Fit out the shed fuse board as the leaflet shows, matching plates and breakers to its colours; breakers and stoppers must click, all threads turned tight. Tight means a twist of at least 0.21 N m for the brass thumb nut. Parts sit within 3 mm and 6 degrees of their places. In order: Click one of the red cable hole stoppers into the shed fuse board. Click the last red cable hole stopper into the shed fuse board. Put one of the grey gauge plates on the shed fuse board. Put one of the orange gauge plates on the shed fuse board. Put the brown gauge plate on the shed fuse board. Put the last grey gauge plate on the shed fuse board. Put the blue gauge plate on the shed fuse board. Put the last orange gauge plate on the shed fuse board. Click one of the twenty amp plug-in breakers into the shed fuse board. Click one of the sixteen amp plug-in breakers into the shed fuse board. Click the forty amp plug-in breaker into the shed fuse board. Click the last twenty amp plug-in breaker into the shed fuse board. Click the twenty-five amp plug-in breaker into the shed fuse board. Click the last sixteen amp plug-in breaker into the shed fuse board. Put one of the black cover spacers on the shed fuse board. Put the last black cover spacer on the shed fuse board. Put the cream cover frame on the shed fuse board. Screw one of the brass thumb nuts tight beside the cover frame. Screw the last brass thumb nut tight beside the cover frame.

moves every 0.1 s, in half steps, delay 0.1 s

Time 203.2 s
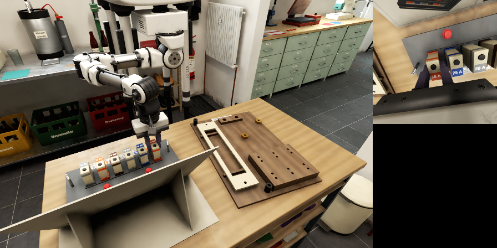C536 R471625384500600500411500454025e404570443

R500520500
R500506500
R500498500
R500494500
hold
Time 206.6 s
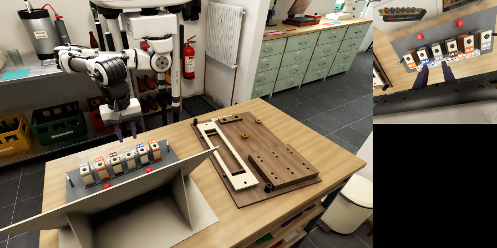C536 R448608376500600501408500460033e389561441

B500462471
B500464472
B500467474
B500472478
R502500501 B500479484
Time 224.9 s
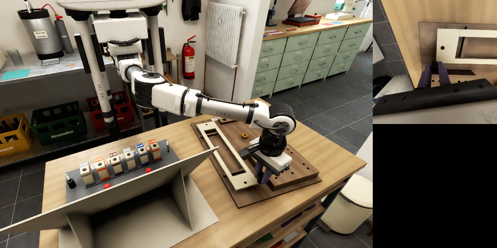C536 R557630354500600499444501583018e471566384

R408470544502468501500e396472479
R408474544502468501500e400474486
R408476544502466501500e404478493
R410474545502466501500e407480498
R408476544501466502500e410482503
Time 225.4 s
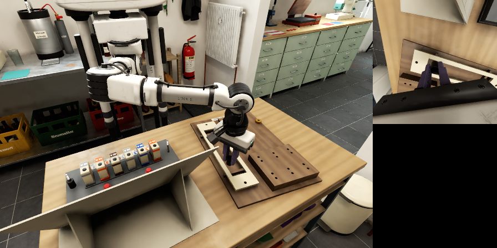C536 R532622366501600500422501563018e443558379

R409474543501466502500e410482508
R409476543502468501500e409486513
R411476543502468501500e409490520
R409478543502466501500e410492524
R408480544502466501500
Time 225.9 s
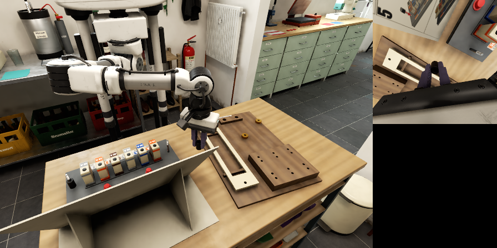C536 R508615378500600500407500536018e418554382

R408484544500466500500
R413492542500468500500
R432508533502476501500
R457520521501484502500
R479516509501490502500
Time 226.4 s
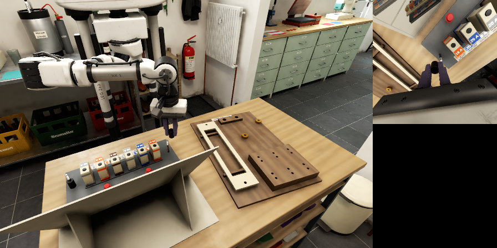C536 R485613389500600500400500509018e395555390

hold
R498500499500500500500
hold
R500500500
R500508500
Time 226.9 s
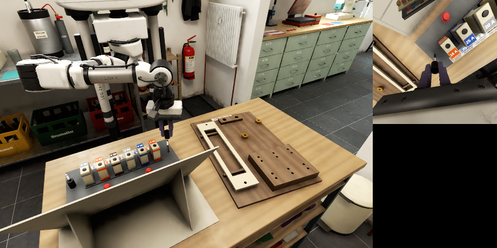C536 R482615390499600501400499504018e392557391

R500518500499500498500e498502501
R500520500
R500514500
R500508500
hold
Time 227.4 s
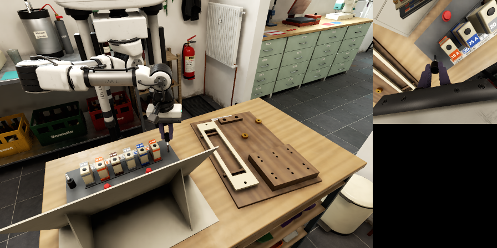C536 R482618390500600500400500504018e392558391

hold
hold
R500520500500500500507
R500542500
R500552500
R500550500
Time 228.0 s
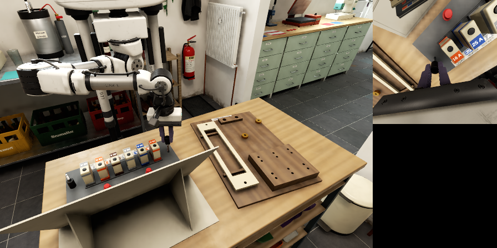C536 R482623390500600500400500505018e392560390

R500540500
R500528500
R500514500
R500504500
hold
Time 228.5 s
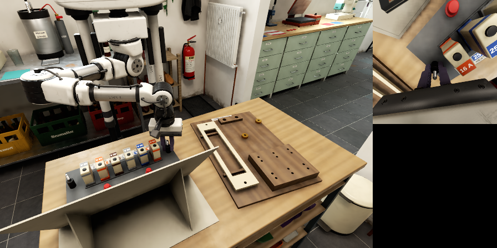C536 R482632390500600500400500504018e392565389

hold
R500500500500500500510
R500500500500500500509
hold
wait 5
R500480500e501482502
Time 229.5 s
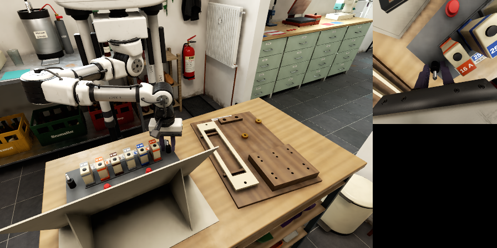C536 R482632390500600500400500504027e392565389

R500456500
R502432501
R510424501502498501500
R538442505502492501500
R571468506500486500540e573478469
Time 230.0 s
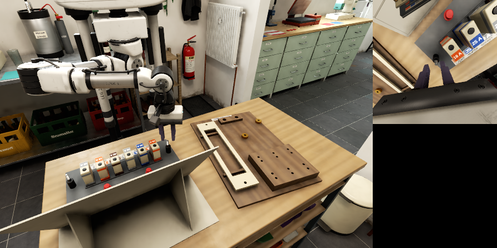C536 R484618390500600501400500503027e393559390

R591494507500484500540e594486462
R597510509500482500540
R597518511500482500540
R597518509500482500540
R597518509498480499540e601510483
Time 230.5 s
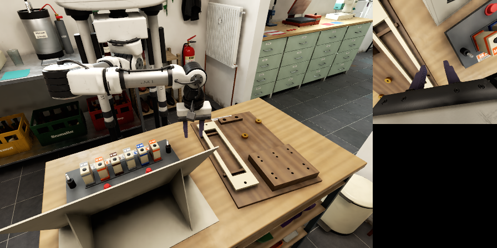C536 R509618392500600501401500487050e416557381

R597520509499480498540e597508488
R593524508501482498531e593514493
R585530508500484500500
R557538506498490499500
R527538501499496498500
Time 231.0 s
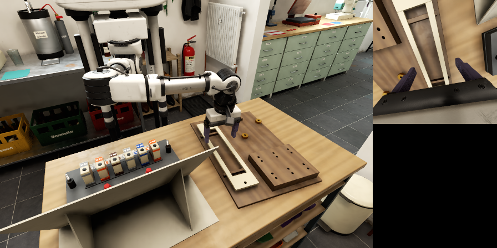C536 R533625395499600501404499471098e443561378

R508524500
hold
R500502500
hold
R498500499
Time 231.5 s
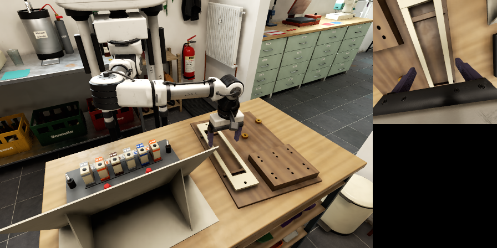C536 R535629395500600500405500470098e446564378

hold
hold
R498498499
hold
hold
hold
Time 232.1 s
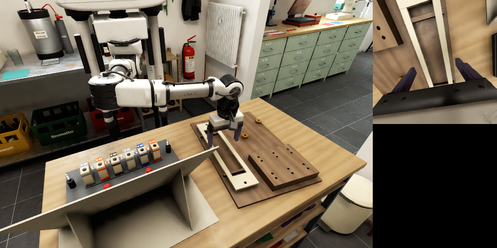C536 R535629394500600500404500470098e446564378

R500516500
R502532501500498500500
R501538502
R502538501e504512499
R500534500
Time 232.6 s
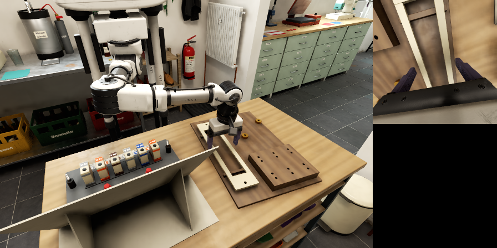C536 R535635395500600500405500470098e446567377

R500526500
R500516500
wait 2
R499498502500500500460
R500500500500500500460
R500500500500500500460
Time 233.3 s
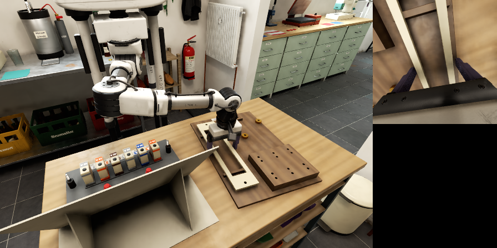C536 R535640395500600500405500470098e447569377

hold
hold
R500500500500500500460
R500500500500500500490
R500500500500500500490
R500500500500500500490
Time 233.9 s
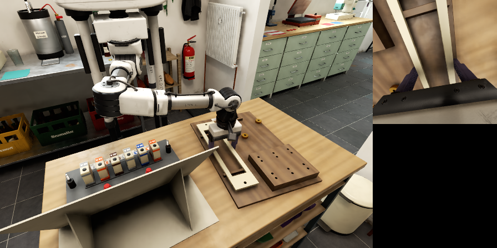C536 R535640395500600500405500470086e447569377

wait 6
R502500501
hold
hold
hold
R498476499
R492448498500496500500
R475426493500486500500e472460502
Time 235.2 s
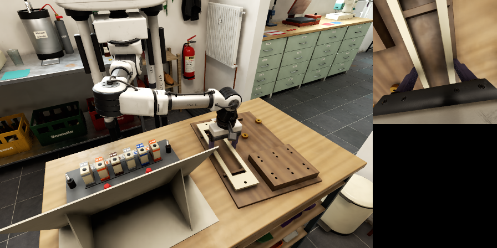C536 R535638395500600500405500470086e447569377

R456418487500476500500e453456503
R442430483500468500500e441466504
R436450484500464500500e434480504
R432466483500464500500e432490504
R433476481499464502500e432496505
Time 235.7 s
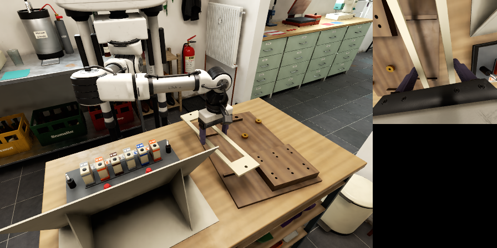C536 R521620391501600500417501445086e429560378

R433486481499464502500e433502510
R432490483500464500500e432506512
R433490481500464500500e432506514
R433492481500464500500e433506516
R432494483500464500500e434510521
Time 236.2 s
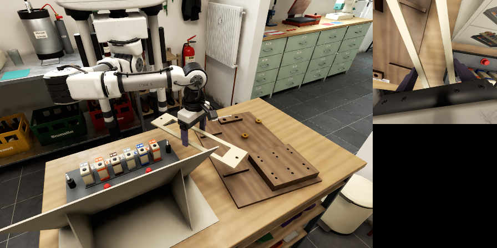C536 R505616387500600500438500422086e414561381

R432492483500462500500e435510523
R432492483499462502500e437510524
R433492481499464502500e438510526
R433494481500464500500e440512529
R433494481500464500500e441514533
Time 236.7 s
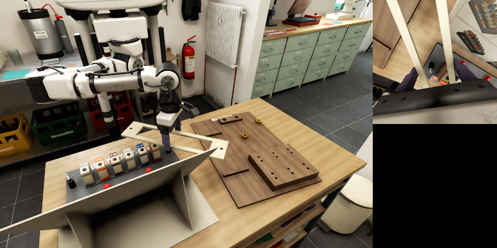C536 R486614382500600500469500405086e396564387

R432492483500464500500e444512534
R432494483502464501500e446514535
R433492481500464500500e448510537
R432496483499462502500e452514538
R432496483499462502500e453504541
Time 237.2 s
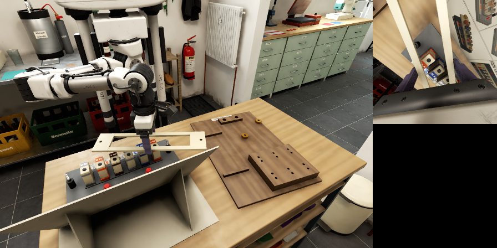C536 R468613377500600501503501400086e381568397

R433496481500464500500e453480547
R433502481500464500500e455484548
R434508483500466500500e461506543
R448518487500472500500e470520533
R465524490500480500500e479520521
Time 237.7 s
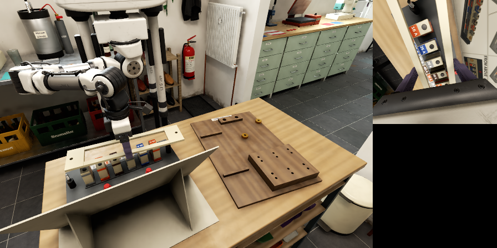C536 R450613372500600501538501407086e369568409

R483516495
R494504498
hold
hold
R500510500498500501500
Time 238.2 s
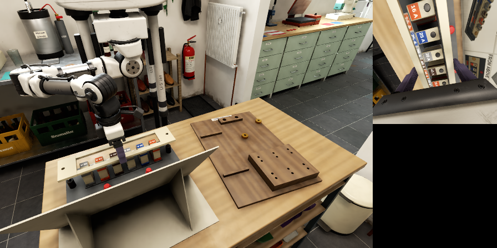C536 R445617371500600501546501411086e366571412

R500520500
R500522500499500502500
R501520498
R501518498
R500514500
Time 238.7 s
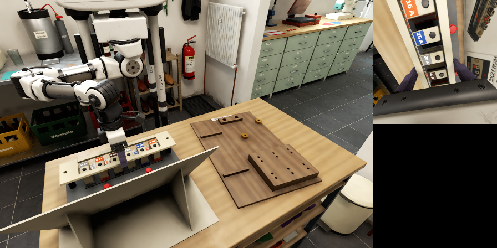C536 R445622370498600500546501411086e366573411

hold
hold
hold
R500510500
R498522499
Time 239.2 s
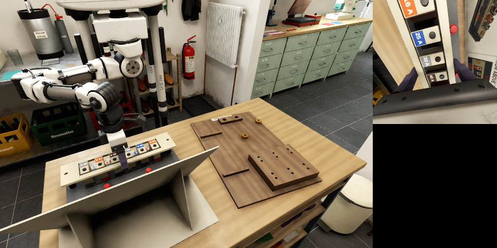C536 R445623371498600500546501411086e366574411

R498522499
R499514502
R502512501
R500514500
hold
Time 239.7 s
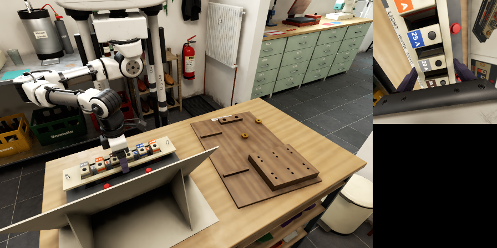C536 R445628371498600500546501411086e366577412

hold
R500502500500500500510
R500502500500500500508
R500500500e499492502
hold
hold
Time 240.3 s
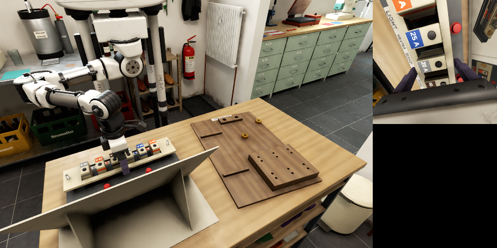C536 R445629371499600500546501411094e366577412

hold
hold
hold
hold
hold
R500478500
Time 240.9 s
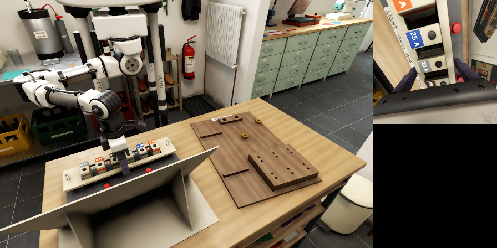C536 R445629371499600500546501411094e365576412

R507456504500498500500
R532450518500492500500
R563458533500484500500
R583476545500478500500e546480449
R590494549501476498500e557486446
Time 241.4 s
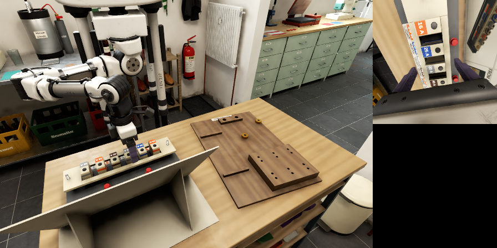C536 R454619375498600500553501415094e369572407

R594504550501474498500e565494442
R594508548502474501500e574502438
R595506546500476500500e582496440
R594510548501476498500e586498446
R596508544501474498500
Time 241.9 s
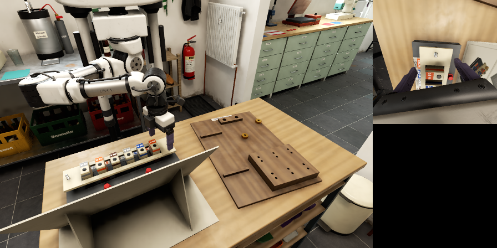C536 R479620389499600500571501430094e388570391

R596510542501474498460
R599510541501476498460
R599510541500476500460
R597510538500474500460e610496473
R598508536501474498467e607494483
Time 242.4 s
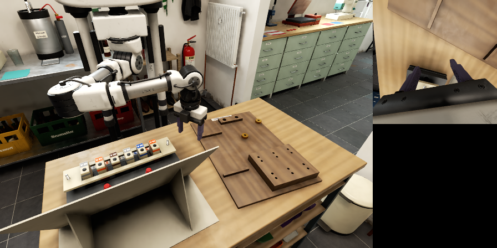C536 R506623400499600500586501449066e416571379

R599508532501476498500
R601510533501476498500
R602508529501474498500e607500504
R599510531501474498500
R600510529499476498500
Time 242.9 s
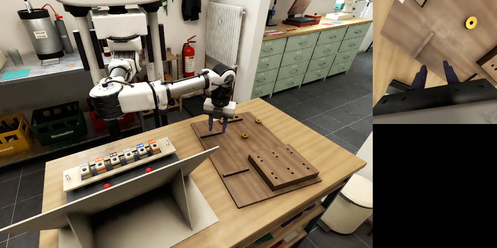C536 R533625409499600501596501471041e446571377

R601516527499476498500
R601520525501476498500e598508528
R593526523500476500500e589510532
R570530516499482498500e564510524
R543534508499490498500
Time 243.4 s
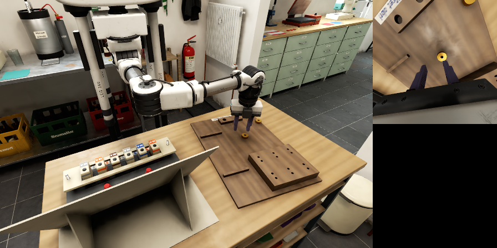C536 R559630416499600500600501492041e473573384

R518522501
hold
R500500500
R500500500
R500502500
R500514500
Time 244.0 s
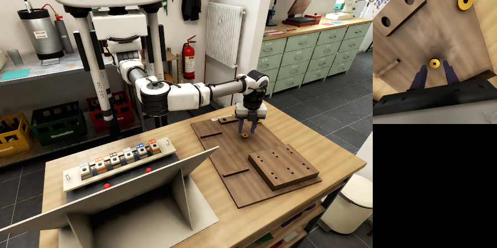C536 R563634416500600500600500495041e478575386

R498526499
R498530499
R500526500
R500516500
hold
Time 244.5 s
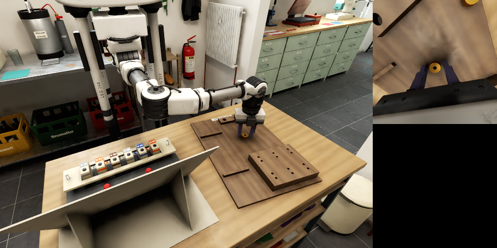C536 R563640416500600500600500495041e477578386

hold
R500500500500498500460
hold
hold
hold
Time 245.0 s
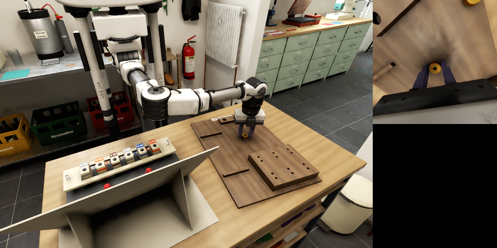C536 R563641416500600500600500496027e477578386

hold
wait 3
R494476498500498500500
R483454495500492500500
R458446486500480500500e460468480
R434452477502470501500e437470474
